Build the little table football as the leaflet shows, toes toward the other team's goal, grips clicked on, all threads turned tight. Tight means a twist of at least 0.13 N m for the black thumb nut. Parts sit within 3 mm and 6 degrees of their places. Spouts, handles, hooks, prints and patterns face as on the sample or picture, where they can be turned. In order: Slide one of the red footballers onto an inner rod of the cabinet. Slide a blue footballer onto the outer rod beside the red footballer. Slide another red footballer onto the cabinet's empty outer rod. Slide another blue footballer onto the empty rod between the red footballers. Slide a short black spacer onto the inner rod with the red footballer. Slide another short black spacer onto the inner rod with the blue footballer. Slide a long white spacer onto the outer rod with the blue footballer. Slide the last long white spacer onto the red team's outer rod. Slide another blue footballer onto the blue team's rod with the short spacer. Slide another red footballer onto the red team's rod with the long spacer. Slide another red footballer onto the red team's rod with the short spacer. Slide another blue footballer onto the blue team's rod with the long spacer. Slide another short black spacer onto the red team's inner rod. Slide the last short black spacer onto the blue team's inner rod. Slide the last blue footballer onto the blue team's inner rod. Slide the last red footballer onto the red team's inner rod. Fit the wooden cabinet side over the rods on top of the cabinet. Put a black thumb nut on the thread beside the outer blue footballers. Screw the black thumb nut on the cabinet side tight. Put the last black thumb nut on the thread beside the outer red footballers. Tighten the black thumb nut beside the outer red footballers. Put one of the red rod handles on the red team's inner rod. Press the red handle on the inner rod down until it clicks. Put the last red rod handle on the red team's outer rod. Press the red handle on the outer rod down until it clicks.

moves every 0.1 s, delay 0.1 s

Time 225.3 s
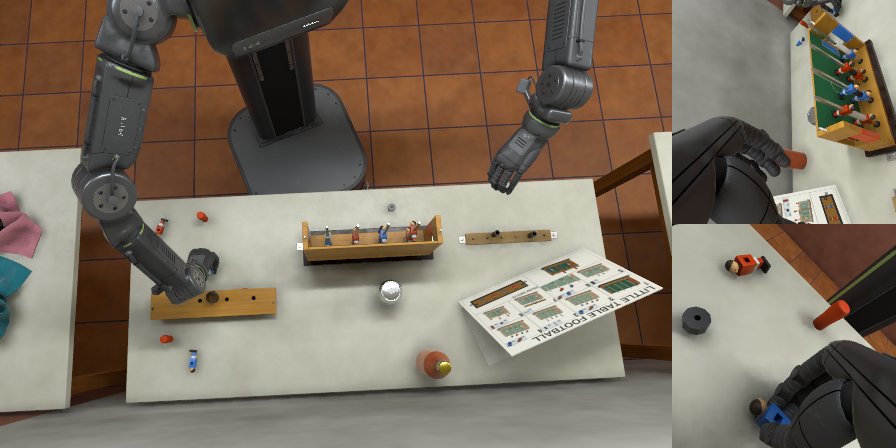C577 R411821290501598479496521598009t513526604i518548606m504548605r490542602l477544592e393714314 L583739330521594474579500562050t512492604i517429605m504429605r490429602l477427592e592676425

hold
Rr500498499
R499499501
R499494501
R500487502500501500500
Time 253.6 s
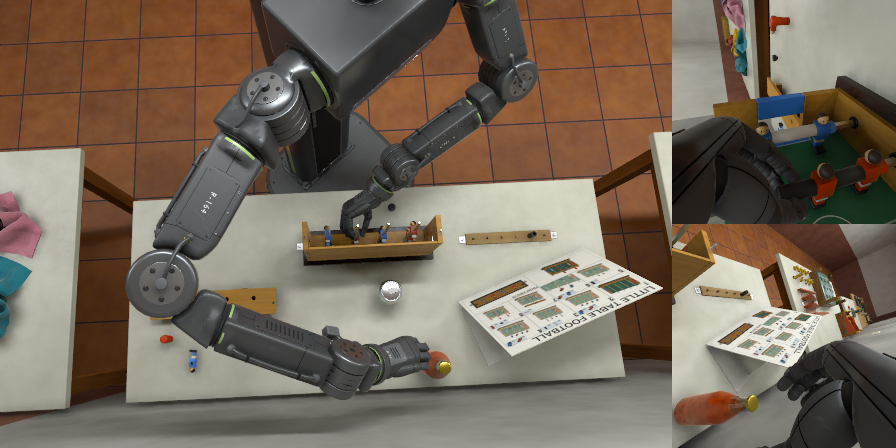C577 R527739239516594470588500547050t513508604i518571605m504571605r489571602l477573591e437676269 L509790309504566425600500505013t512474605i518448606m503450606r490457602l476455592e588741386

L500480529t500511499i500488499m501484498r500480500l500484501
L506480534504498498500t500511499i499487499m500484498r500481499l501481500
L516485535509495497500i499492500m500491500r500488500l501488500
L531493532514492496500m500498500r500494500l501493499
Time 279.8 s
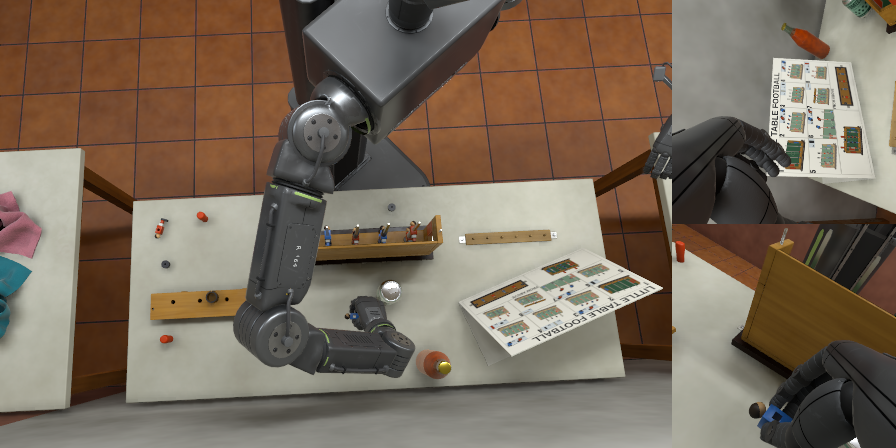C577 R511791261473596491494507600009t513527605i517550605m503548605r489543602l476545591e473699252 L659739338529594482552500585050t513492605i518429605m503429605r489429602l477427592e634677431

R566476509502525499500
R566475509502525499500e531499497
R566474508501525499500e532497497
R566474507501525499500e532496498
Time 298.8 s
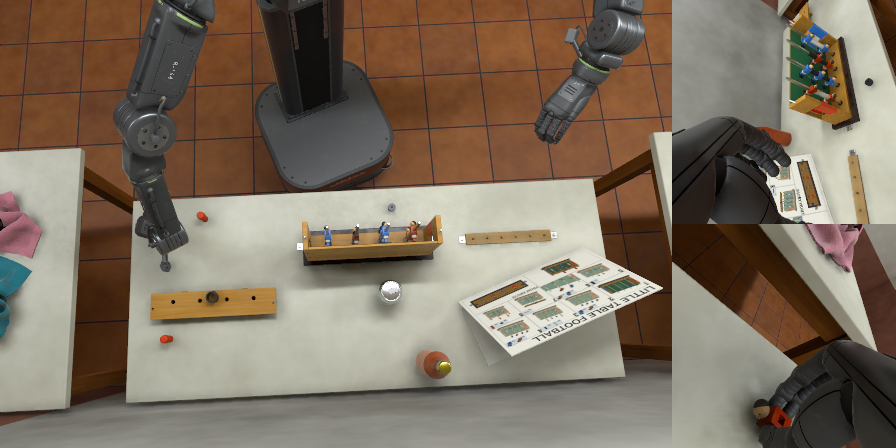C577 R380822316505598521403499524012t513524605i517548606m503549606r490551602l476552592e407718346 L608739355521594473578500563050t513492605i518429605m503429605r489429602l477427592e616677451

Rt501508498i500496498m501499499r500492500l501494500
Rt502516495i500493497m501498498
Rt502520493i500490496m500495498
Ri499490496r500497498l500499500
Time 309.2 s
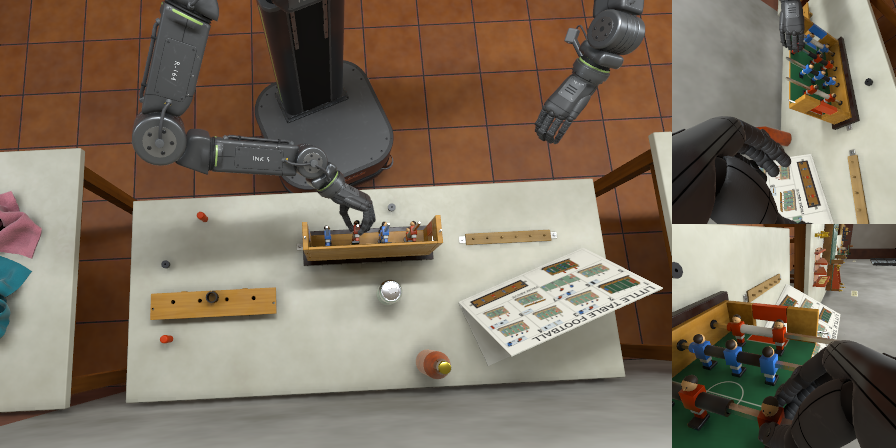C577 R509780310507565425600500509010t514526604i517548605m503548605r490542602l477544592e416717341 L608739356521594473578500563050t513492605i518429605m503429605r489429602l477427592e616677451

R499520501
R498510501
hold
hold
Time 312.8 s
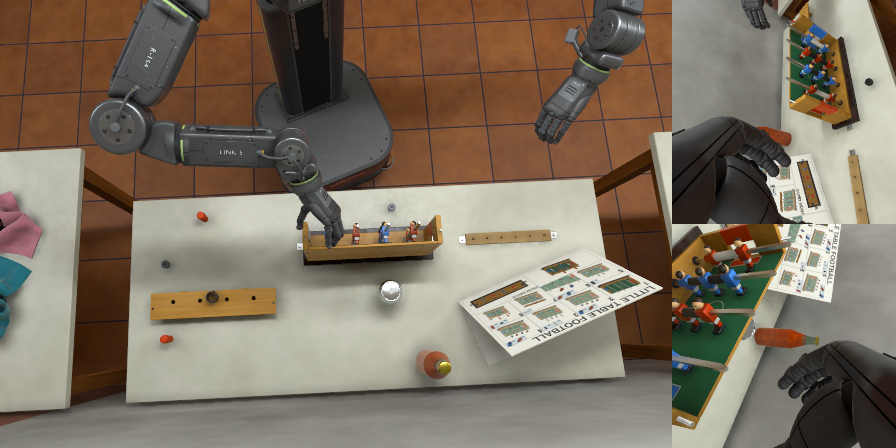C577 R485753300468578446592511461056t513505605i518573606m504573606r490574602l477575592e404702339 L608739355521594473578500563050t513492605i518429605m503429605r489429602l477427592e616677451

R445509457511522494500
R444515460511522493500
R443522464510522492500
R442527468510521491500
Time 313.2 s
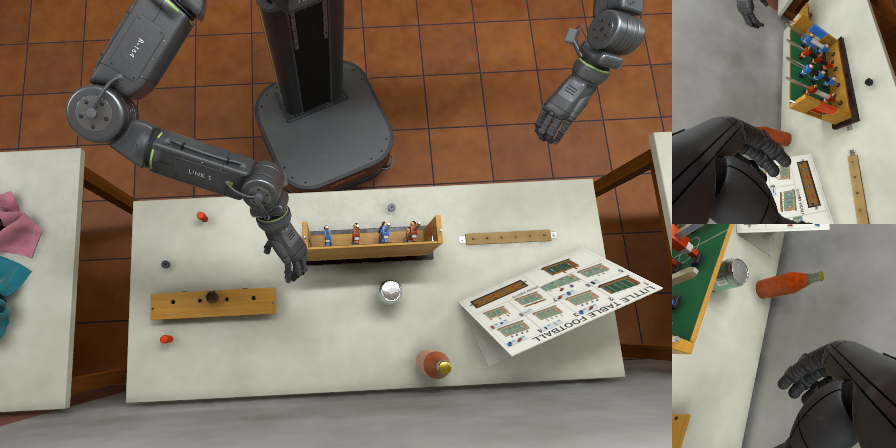C577 R465756284461587469578512439056t513505605i518573606m504573606r490574602l477575592e396696343 L608739355521594473578500563050t513492605i518429605m503429605r489429602l477427592e616677451

R442534472509521490500
R442538476508520488500
R443544481507520487500
R444547485506519486500
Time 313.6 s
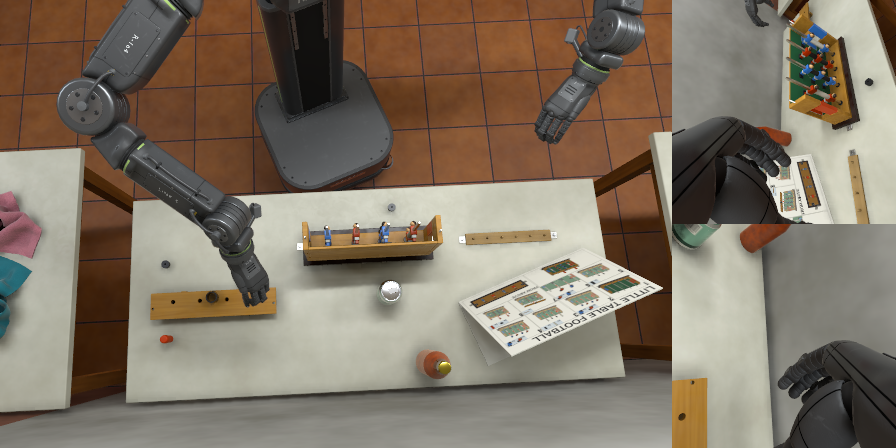C577 R446768275467594487563512423056t513505605i518573606m504573606r490574602l477575592e393698346 L608739355521594473578500563050t513492605i518429605m503429605r489429602l477427592e616677451

R447551490505519485500
R449553494504519485500e503514503
R454555498503518484500
R460554501501517483500
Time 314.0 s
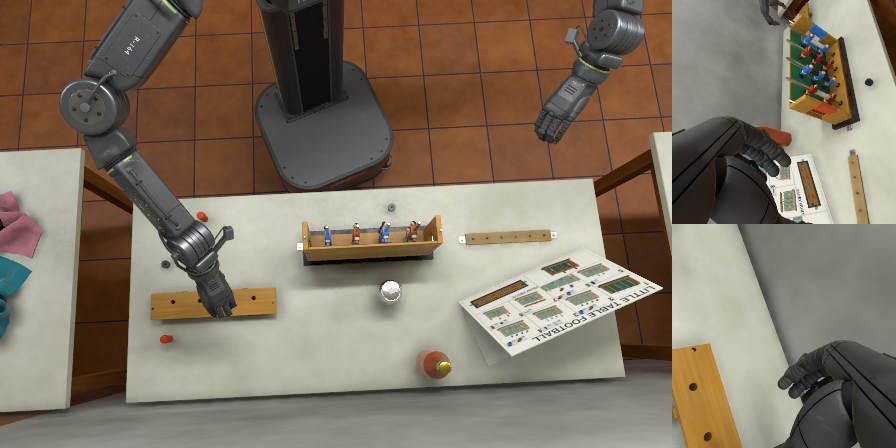C577 R431783272480598498549508413056t513505605i518573606m504573606r490574602l477575592e393701347 L608739355521594473578500563050t513492605i518429605m503429605r489429602l477427592e616677451

R471544502499514485500
R481532502498511489500
R490518501498507494500
hold
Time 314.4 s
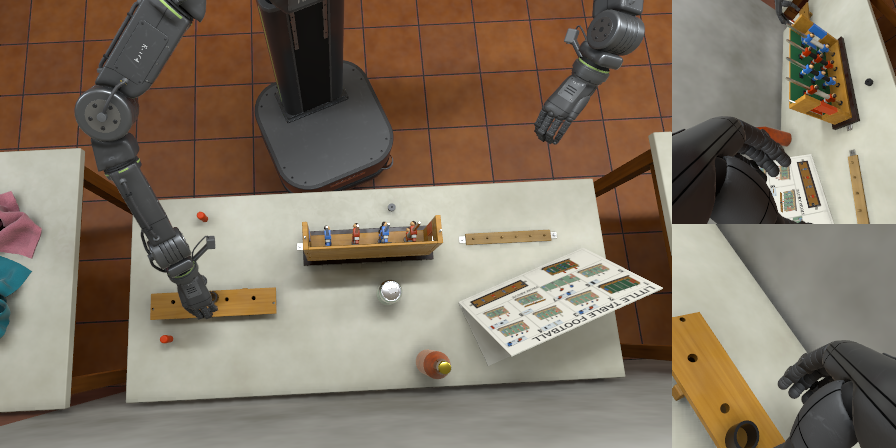C577 R420800272499600501533502406056t513505605i518573606m504573606r490574602l477575592e396708348 L608739355521594473578500563050t513492605i518429605m503429605r489429602l477427592e616677451

hold
hold
hold
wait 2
R501499501
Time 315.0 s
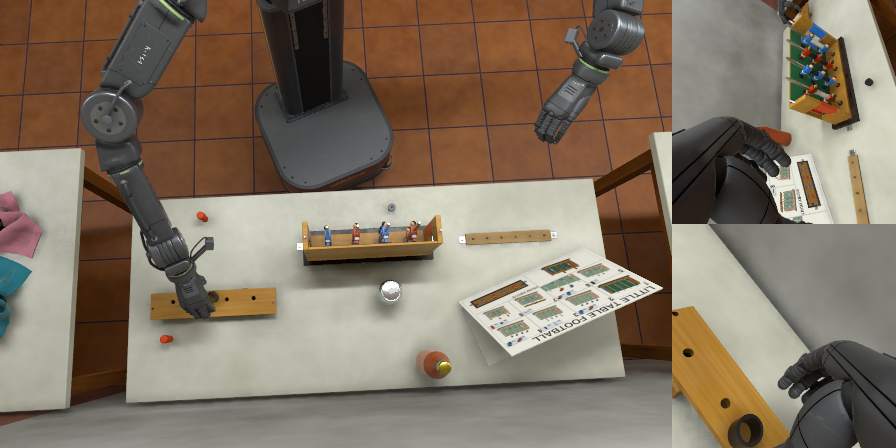C577 R420801272500600500531500405056t513505605i518573606m504573606r490574602l477575592e396709348 L608739355521594473578500563050t513492605i518429605m503429605r489429602l477427592e616677451

hold
hold
R501499501
hold
hold
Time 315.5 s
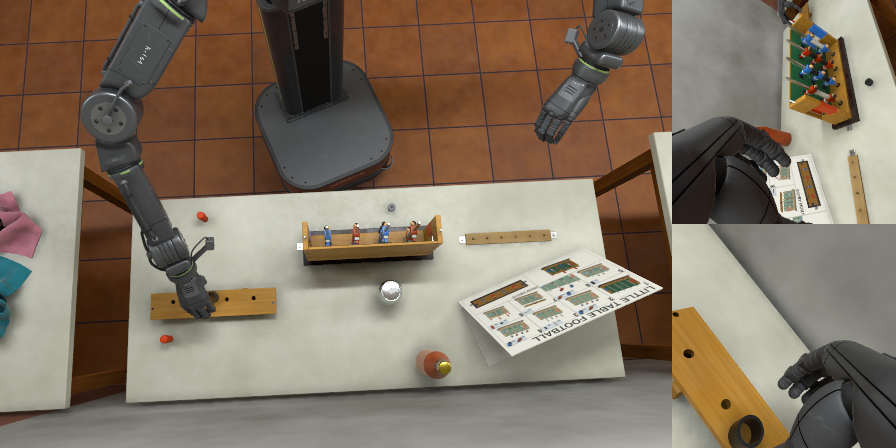C577 R420801272500600500531500405056t513505605i518573606m504573606r490574602l477575592e396709348 L608739355521594473578500563050t513492605i518429605m503429605r489429602l477427592e616677451

hold
R500508502t500505500i500497500m500495500r500495500l500495500
R500518502l500495500
R500526502m500495500r500495500l500497500
R500529501t500504500i500497500m500495500r500495500l500501499
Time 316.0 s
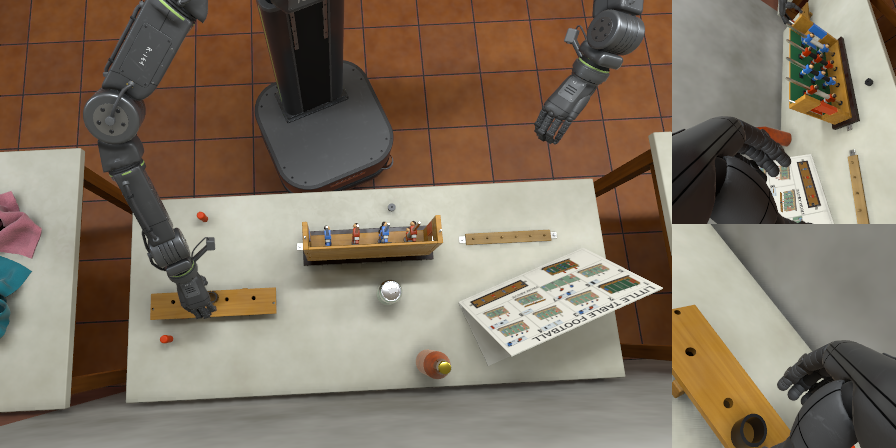C577 R420803272500600500531500405050t513508605i518571606m504570606r490571602l477570593e397710348 L608739355521594473578500563050t513492605i518429605m503429605r489429602l477427592e616677451

R500526500499500499500t500504500i500497500m500495500r500495500l500502498
R500521501t500504500i500496500m500494500r500495500l499504498
R499513501t500504500i500495500m500494500r500495500l499506498
Rt500504500i500495500m500494500r500495500
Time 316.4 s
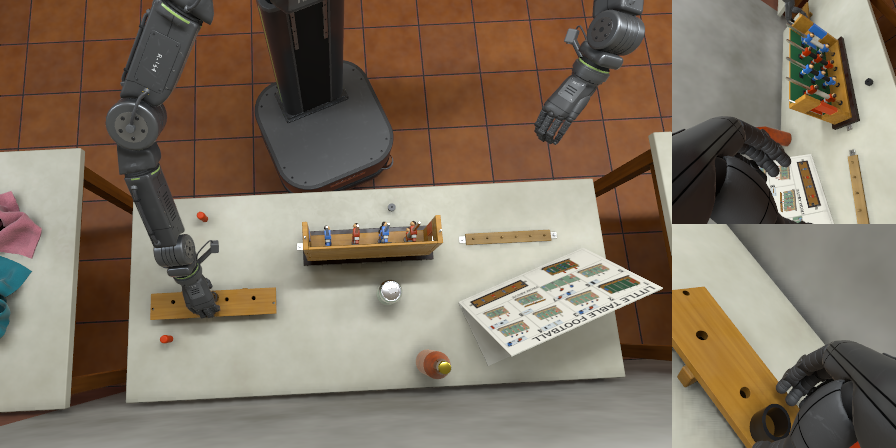C577 R420813272501600500531500405039t513513605i518567606m504563606r490565602l477571592e405721350 L608739355521594473578500563050t513492605i518429605m503429605r489429602l477427592e616677451

R499501501t500504500i500494500m500494500r500495500
Rt500504500i500493500m500494500r500495500
Rt500504500i500493500m500494500r500495500
R500499501t500504500i500493500m500500499r500495500
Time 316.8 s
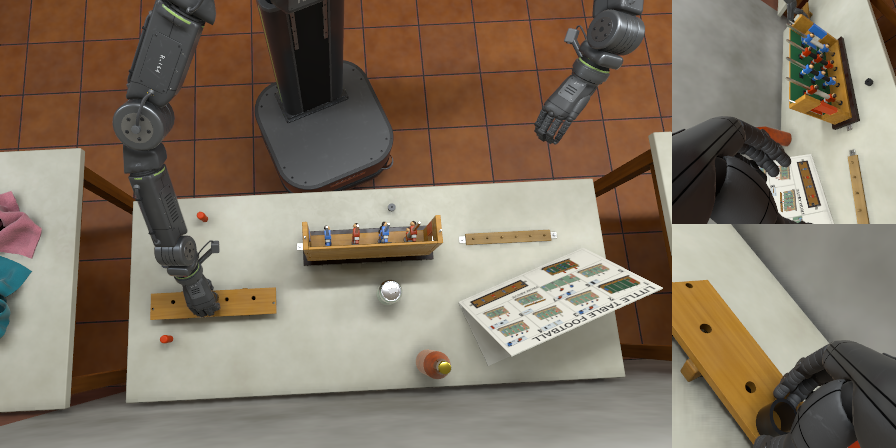C577 R420814272501600500531500405030t513517605i518561606m504558606r490559602l476575591e405721350 L608739355521594473578500563050t513492605i518429605m503429605r489429602l477427592e616677451

Rt500502500i500493499r500495500
Rt500499499i500493499r500495500
Rt500505499i500496499m500497500r500494500l500498500
Rt501515496i500493498m500495499
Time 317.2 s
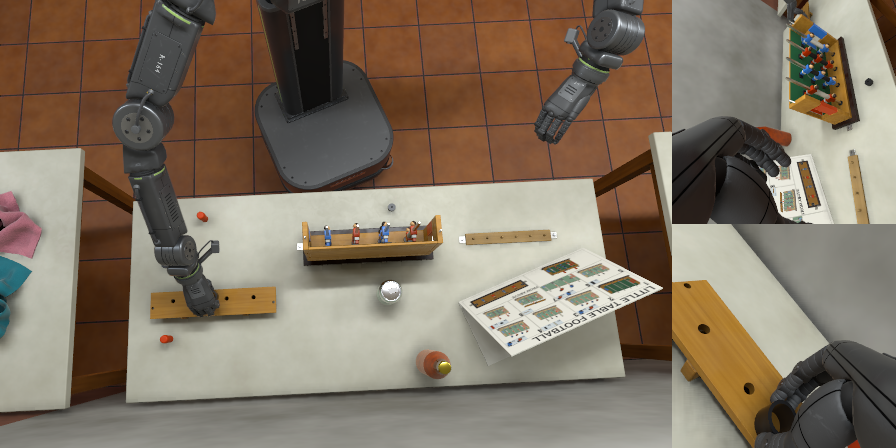C577 R420814272501600500531500405025t513517604i518553606m504557605r490552602l476575591e405721350 L608739355521594473578500563050t513492605i518429605m503429605r489429602l477427592e616677451

Rt502520495i500492497m500494498l500498501
Rl500498501
Rt501517496i499491497
Rt501516496m500494498l501500500
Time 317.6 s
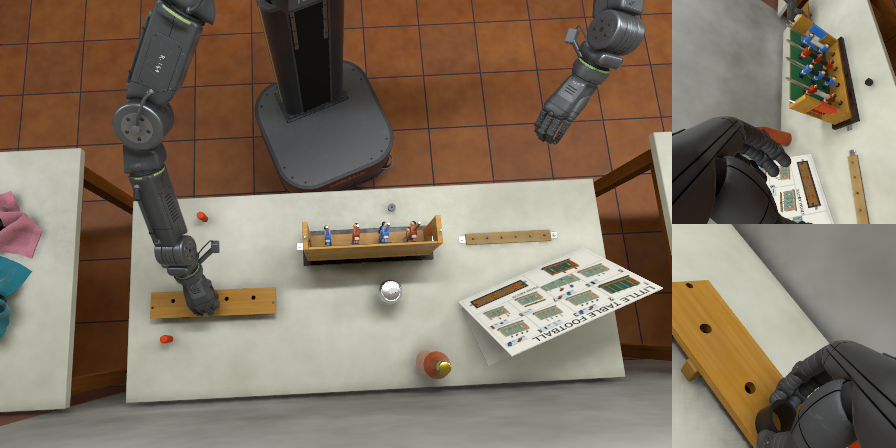C577 R420814272501600500531500405021t513521604i518554605m503556605r490549602l476573592e405721350 L608739355521594473578500563050t513492605i518429605m503429605r489429602l477427592e616677451

R500495500
R500490500
R503480496
R509469488
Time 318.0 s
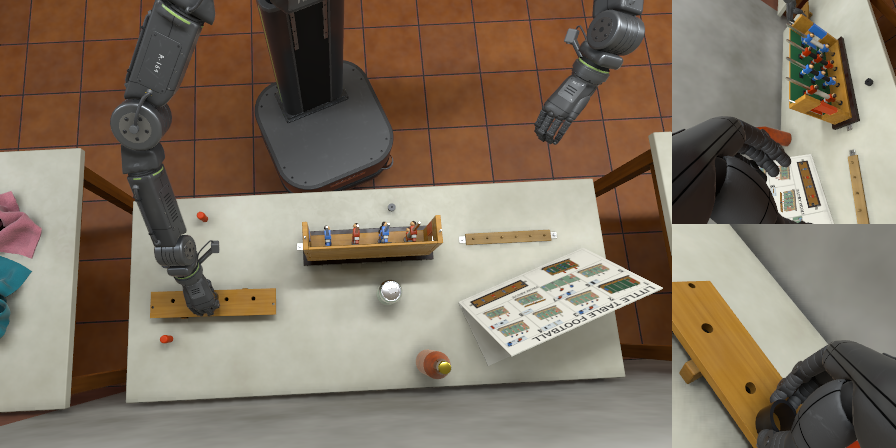C577 R420812272501600500531500405021t513521604i518554605m503556605r490548602l477573592e405720349 L608739355521594473578500563050t513492605i518429605m503429605r489429602l477427592e616677451

R515460479t502518495i499489497m501493498e497471482
R520455473t502520494i499488496m501492497
R523455471t502522493i499486495
R525455470
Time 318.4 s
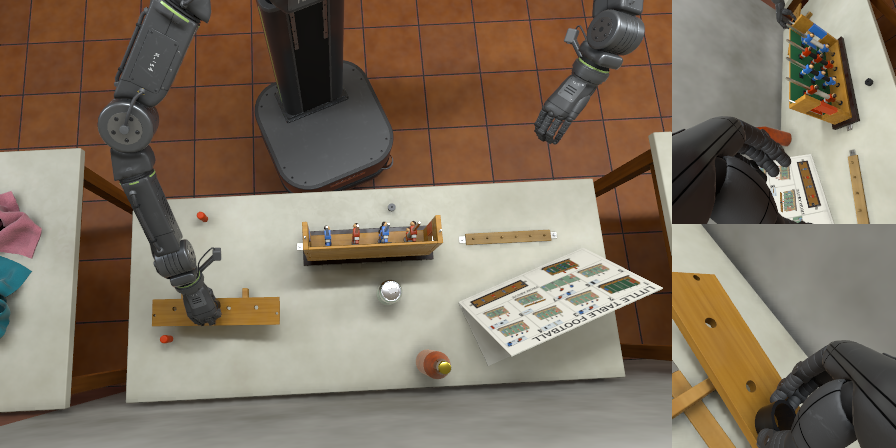C577 R425800265501600500531500405021t513521604i518554606m503556606r490548602l477573592e403712345 L608739355521594473578500563050t513492605i518429605m503429605r489429602l477427592e616677451

R526456470m500491497
R526456471
R527456472
R528456472
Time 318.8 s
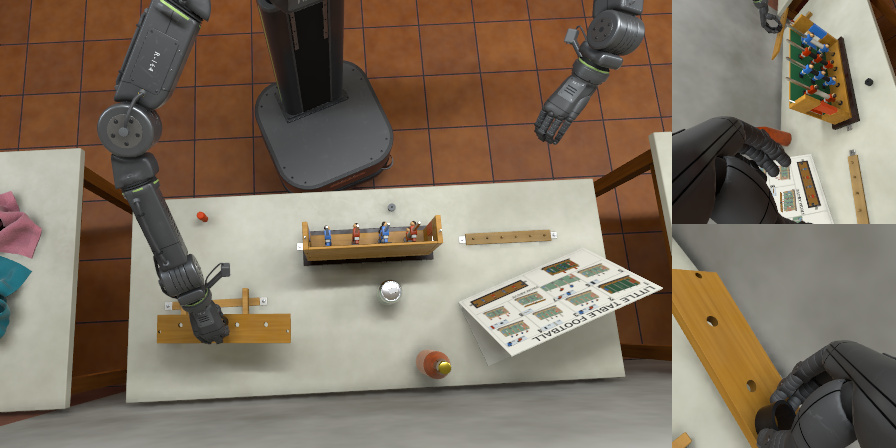C577 R435785254501600500531500405021t513521604i518554606m503556606r490548602l477573592e407705338 L608739355521594473578500563050t513492605i518429605m503429605r489429602l477427592e616677451

R529456473
R529456474
R530455476
R530455477
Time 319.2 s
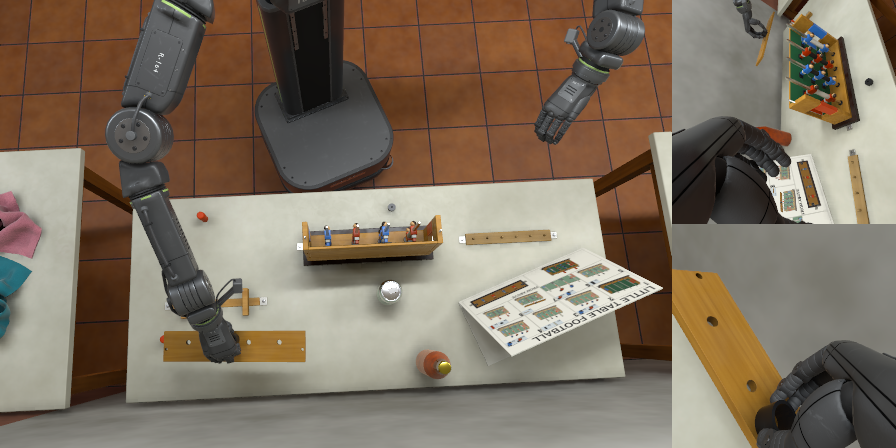C577 R444770244501600500531500405021t513521604i518554606m503556606r490548602l477573592e414701333 L608739355521594473578500563050t513492605i518429605m503429605r489429602l477427592e616677451

R531455478
R532455480
R533455481
R534455484
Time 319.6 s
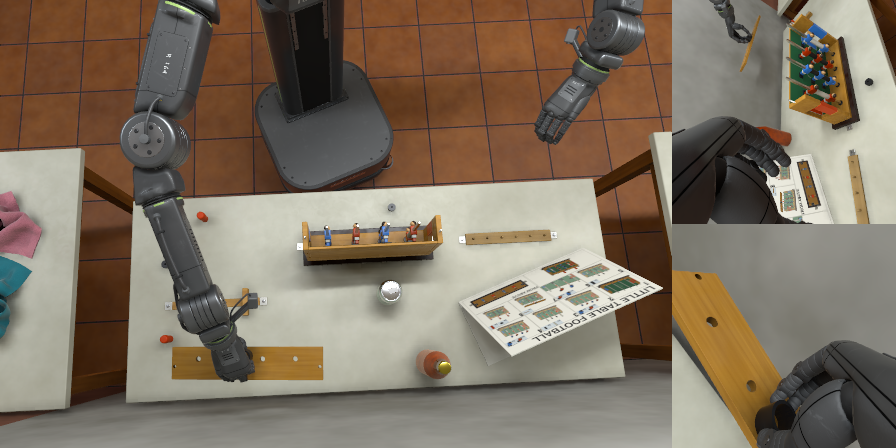C577 R455756237501600500531500405021t513521604i518554606m503556606r490548602l477573592e424696329 L608739355521594473578500563050t513492605i518429605m503429605r489429602l477427592e616677451

R535455486
R536454489
R537454492
R538455496
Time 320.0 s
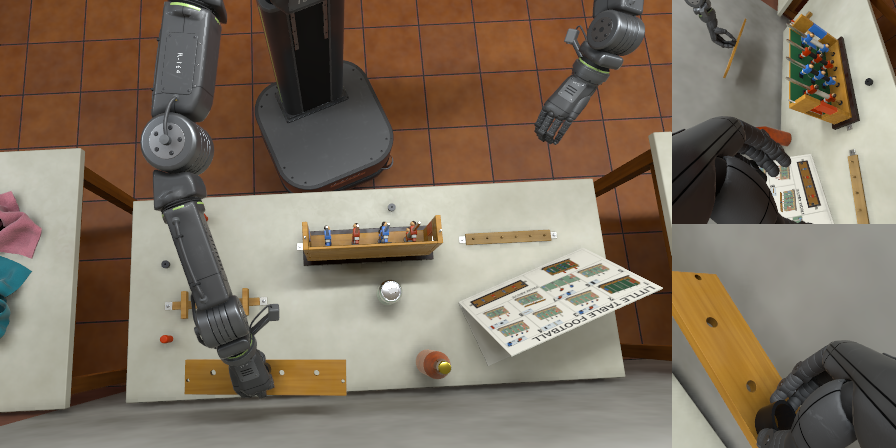C577 R467742232501600500531500405021t513521604i518554606m503556606r490548602l477573592e436689325 L608739355521594473578500563050t513492605i518429605m503429605r489429602l477427592e616677451

R539456500
R540457505m501491496e525476496
R540459511
R540462517
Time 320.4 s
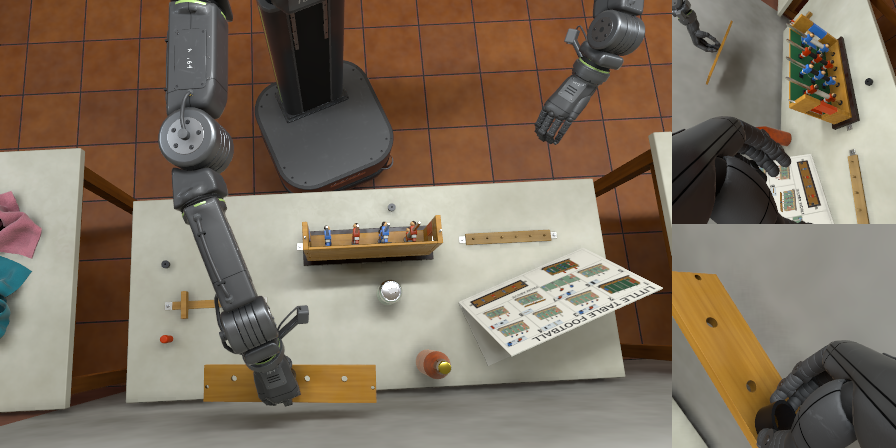C577 R480728232501600500531500405021t513521604i518554606m503556605r490548602l477573592e443682324 L608739355521594473578500563050t513492605i518429605m503429605r489429602l477427592e616677452

R540466524
R539470531
R537475537
R535480542e487488501
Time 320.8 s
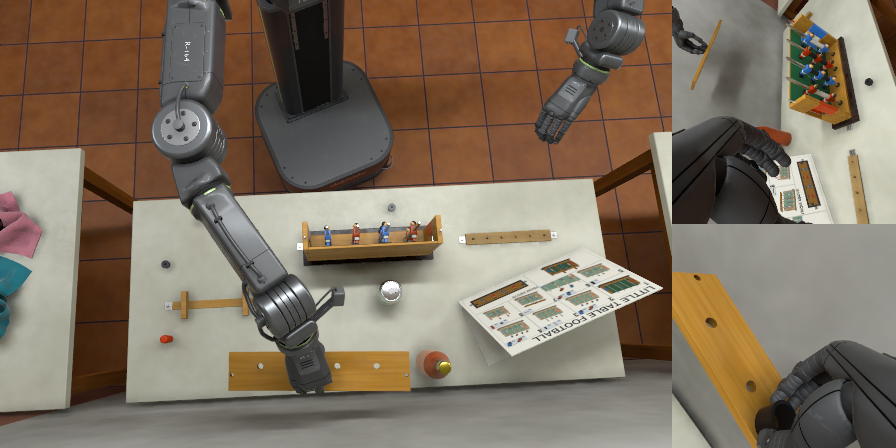C577 R494718241500600500531499405021t513521604i518554605m503555605r490548602l477573592e440677324 L608739355521594473578500563050t513492605i518429605m503429605r489429602l477427592e616677451

R532487546e487489501
R529492550e489490500
R526498552
R523502554
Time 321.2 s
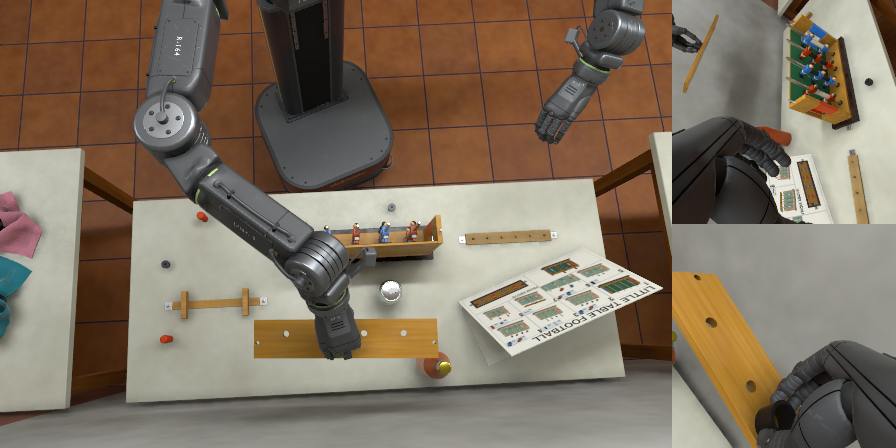C577 R504715256500600499531499405021t513521604i518554605m503555605r490548602l477573592e435673324 L608739355521594473578500563050t513492605i518429605m503429605r489429602l477427592e616677451

R520507554
R518511555
R516516554
R514519554e499502500
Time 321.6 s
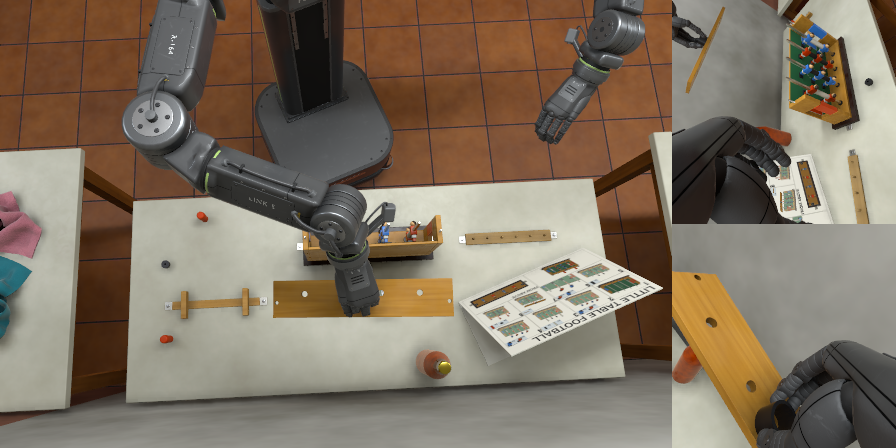C577 R511718274501600499531499405021t513521604i518554605m503555605r490548602l477573592e432674325 L608739355521594473578500563050t513492605i518429605m503429605r489429602l477427592e616677451

R513522553e501498500
R511525552e503495500
R509529550e508495499
R508532548e509496499
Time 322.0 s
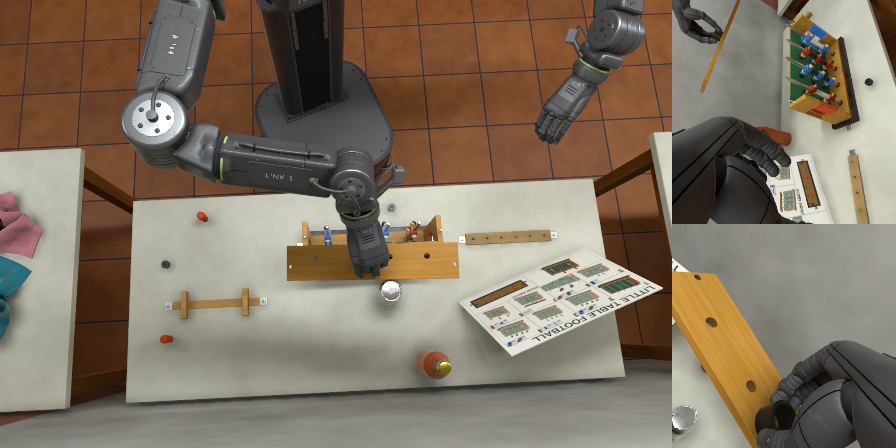C577 R515726291501600499531499405021t513521604i518554605m503555605r490548602l477573592e432673325 L608739356521594473578500563050t513492605i518429605m503429605r489429602l477427592e616677451

R506536545e513495499
R505540542e515503498
R504543537m501490495e515513498
R503546531e515521497
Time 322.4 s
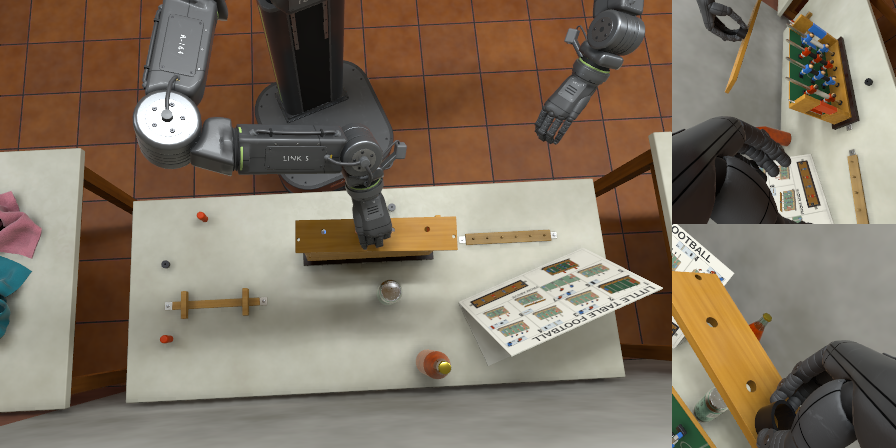C577 R517739304501600499531499405021t513521604i518554605m503555605r490548602l477573592e436674324 L608739355521594473578500563050t513492605i518429605m503429605r489429602l477427592e616677451

R501546523
R500538514
R499527508
hold
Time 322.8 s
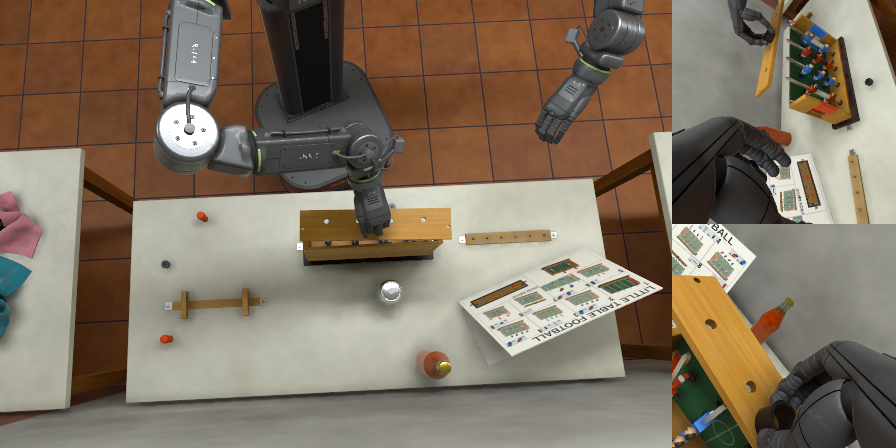C577 R518752310501600500531500405021t513521604i518553605m503555605r490548602l477573592e439680324 L608739355521594473578500563050t513492605i518429605m503429605r489429602l477427592e616677451

hold
hold
hold
hold
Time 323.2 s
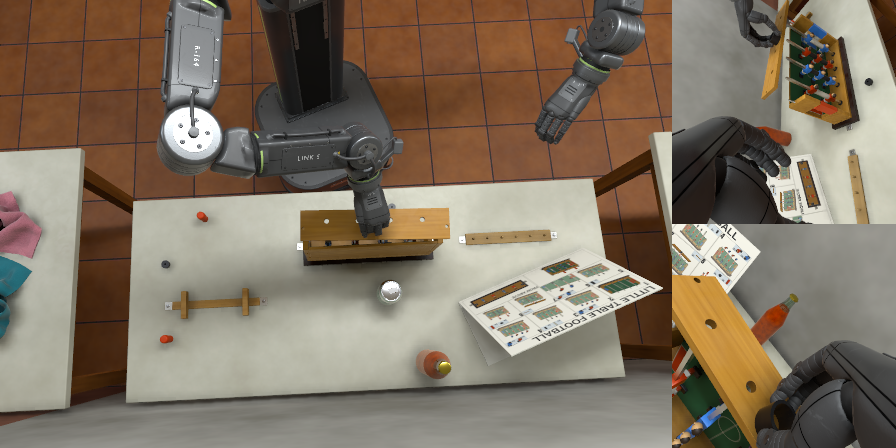C577 R518754311501600500531500405021t513521604i518553605m503555605r490548602l477573592e440682324 L608739356521594473578500563050t513492605i518429605m503429605r489429602l477427592e616677451

hold
R498499500
R497499500
hold
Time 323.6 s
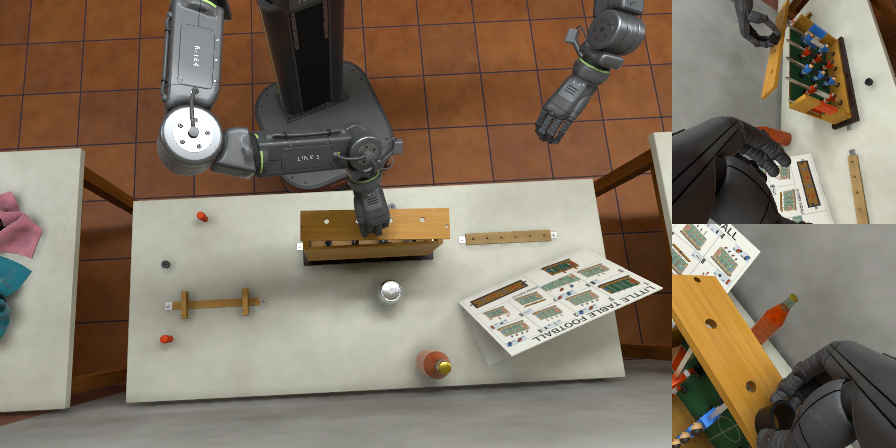C577 R518754311501600500531500405021t513521604i518553605m503555605r490548602l477573592e440682324 L608739355521594473578500563050t513492605i518429605m503429605r489429602l477427592e616677451

hold
hold
hold
R499500500499499501500t500521493
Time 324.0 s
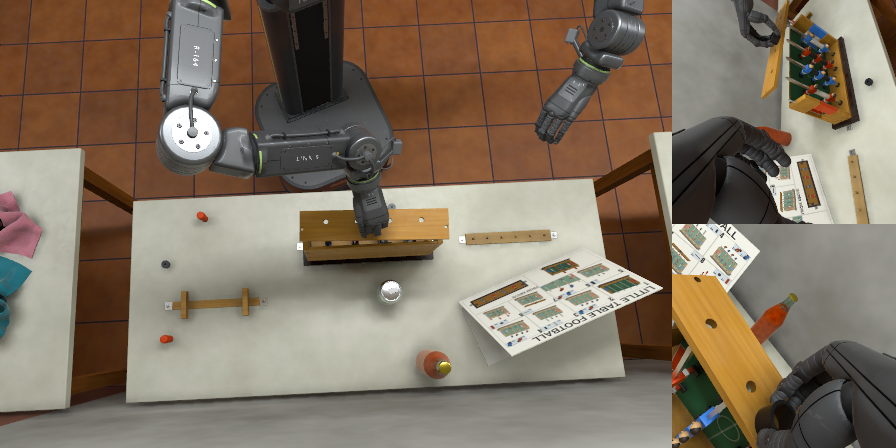C577 R518754311501600500531500405021t513521604i518553605m503555605r490548602l477573592e439682324 L608739356521594473578500563050t513492605i518429605m503429605r489429602l477427592e616677451

R500502500499499502500
R500504500498498503500
R500505501497498503500
R500506501497498504500
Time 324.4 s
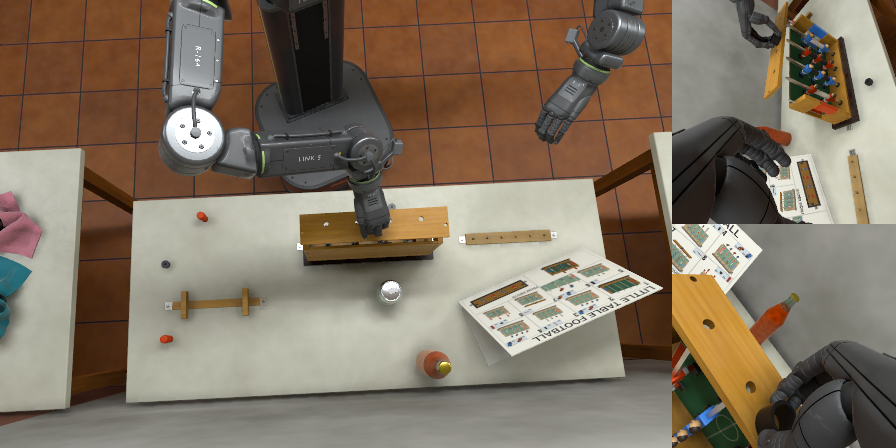C577 R518756310498600498533499406021t512521604i518553605m503555605r490548602l477573592e441683324 L608739355521594473578500563050t513492605i518429605m503429605r489429602l477427592e616677451

R500506501497498504500
R500506501497498504500
R500504501
R500502501498498501500
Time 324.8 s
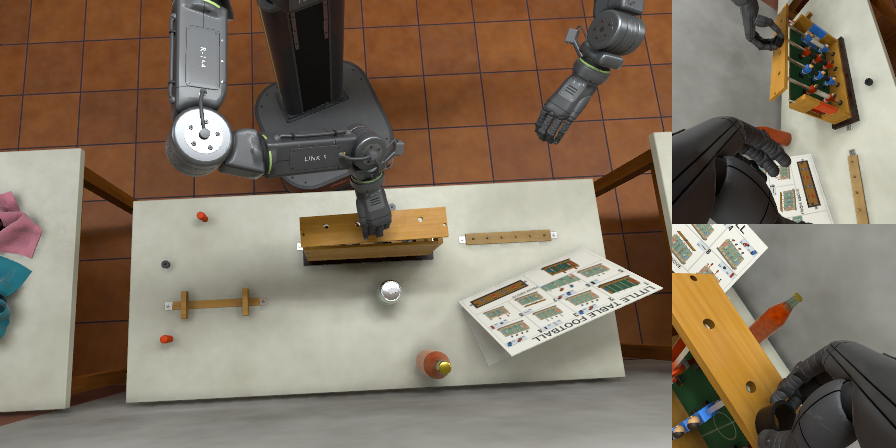C577 R518758310494600495535498406021t512521604i518553605m503555605r490548602l477573592e443684324 L608739356521594473578500563050t513492605i518429605m503429605r489429602l477427592e616677451

hold
hold
R499499500500500500500
hold
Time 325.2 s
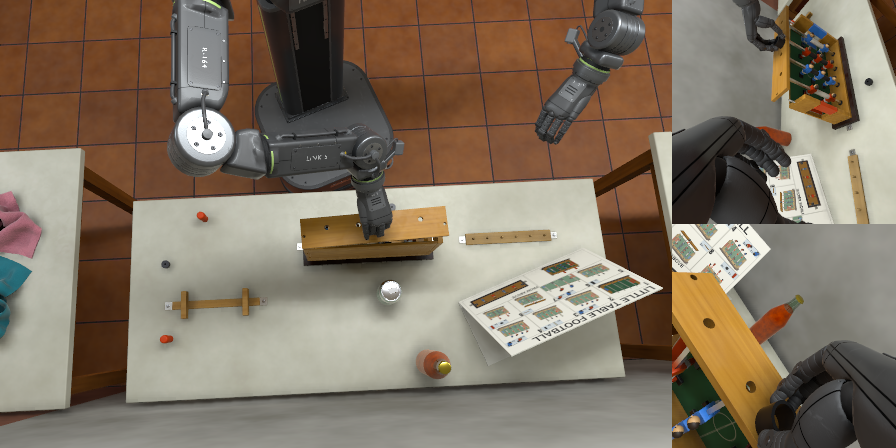C577 R518758310493600494536497407021t512521604i518553605m503555605r490548602l477573592e444684324 L608739356521594473578500563050t513492605i518429605m503429605r489429602l477427592e616677451

Rt502521493
hold
hold
R498500501500501500500
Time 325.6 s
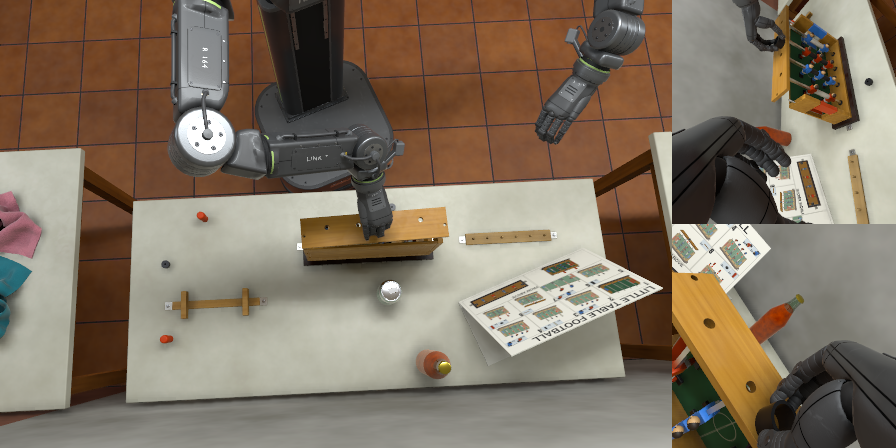C577 R518758310493600494536497407021t512521604i518553605m503555605r490548602l477573592e444684324 L608739355521594473578500563050t513492605i518429605m503429605r489429602l477427592e616677451

R498500501499502500500
R499501501499503500500
R499501501
R499501501500502500500
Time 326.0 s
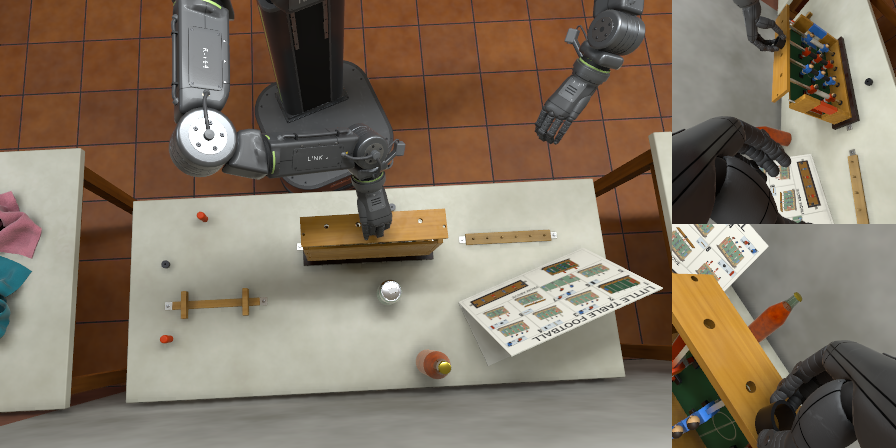C577 R518759310493600494534497406021t512521604i518553605m503555605r490548602l477573592e444685324 L608739356521594473578500563050t513492605i518429605m503429605r489429602l477427592e616677451

R499502501
R499503501500501499500
R499504501
R499505501
